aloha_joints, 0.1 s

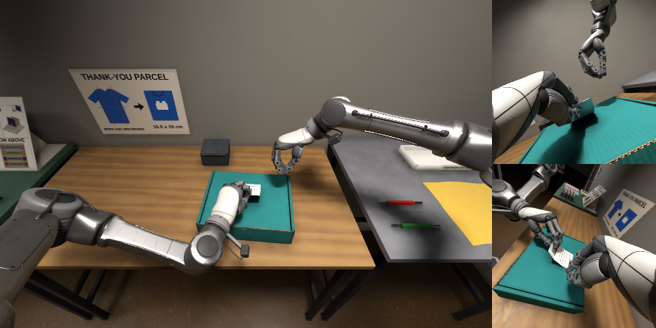R joints 69 57 -65 103 107 -55 -20, 618 -121 982, -16 7 -98, 26 97 3, 0, tips 18 46 134, 25 57 135, 6 55 134, -11 55 131. L joints 56 40 -102 116 -44 -79 125, 563 -2 926, 68 -36 -64, -66 8 -74, 0, tips 18 -46 133, 24 -58 134, 7 -57 135, -11 -46 60. Torso joints 738. Base. Head 0 42. Camera 140 -1 1443, 74 0 -67, 0 -100 0
[0.972, 0.703, -1.779, 2.019, -0.764, -1.379, 2.176, 0.00, 0.018, -0.046, 0.133, 0.024, -0.058, 0.134, 0.007, -0.057, 0.135, -0.011, -0.046, 0.060, 1.200, 1.000, -1.131, 1.803, 1.873, -0.962, -0.349, 0.00, 0.018, 0.046, 0.134, 0.025, 0.057, 0.135, 0.006, 0.055, 0.134, -0.011, 0.055, 0.131, 0.738, 0.000, 0.000, 0.000, -0.002, 0.732]

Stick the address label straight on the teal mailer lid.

[0.977, 0.700, -1.796, 2.012, -0.768, -1.385, 2.191, 0.00, 0.011, -0.059, 0.128, 0.024, -0.050, 0.131, 0.006, -0.051, 0.131, -0.011, -0.045, 0.061, 1.199, 0.979, -1.142, 1.800, 1.852, -0.950, -0.333, 0.00, 0.018, 0.048, 0.132, 0.025, 0.055, 0.135, 0.006, 0.055, 0.134, -0.011, 0.056, 0.131, 0.739, 0.000, 0.000, 0.000, -0.001, 0.733]
